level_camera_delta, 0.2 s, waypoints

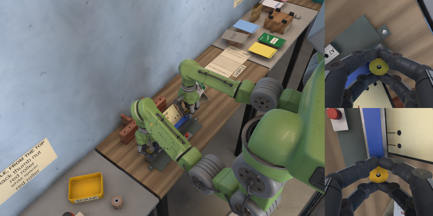R 69 1007 890, 0 100 0, -72 0 69, 0, tips 19 -6 144, 18 7 146, -18 3 144, -18 -4 144. L -101 1007 681, 0 100 0, -97 0 -22, 0, tips 19 7 145, 18 -8 146, -18 -5 146, -18 6 146. Base. Camera 1078, -4 74 67, 100 5 0

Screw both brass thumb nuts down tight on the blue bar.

R501498499500558500500t499509495i500483491m500487493r500513493 L501499500500558500500t499490495i500517492m500519490r500482491 B500500500
